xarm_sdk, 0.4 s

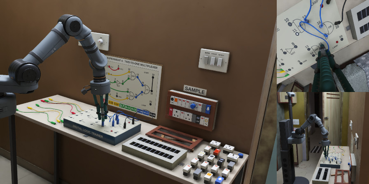R 513 -281 99, 5 -11 -99, 19 -98 12, 21. Base. Camera -688 -1132 682, 84 46 -28, 49 -87 7
arm.set_servo_cartesian([512.8, -281.3, 99.1, 173.4, -1.9, 11.2])
arm.set_gripper_position(137)
base.move(0.0, 0.0, 0.0)

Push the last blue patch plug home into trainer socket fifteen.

arm.set_servo_cartesian([512.6, -281.7, 98.6, 173.3, -1.9, 11.3])
arm.set_gripper_position(0)
base.move(0.0, -0.1, 0.0)
